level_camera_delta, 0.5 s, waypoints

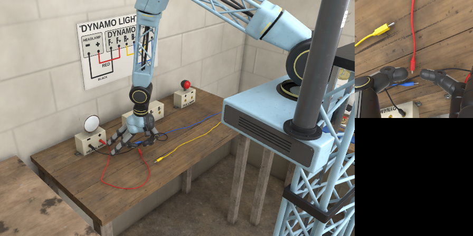R -139 798 1141, -6 99 11, -94 -2 -34, 21, tips 0 -23 158, 30 122 159, 0 22 160, -30 125 157. Base. Camera 1692, 1 50 87, 100 -3 0

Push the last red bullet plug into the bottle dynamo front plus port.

R502536504500502500501t500500501i500502498m500500500r500500500 B500500500
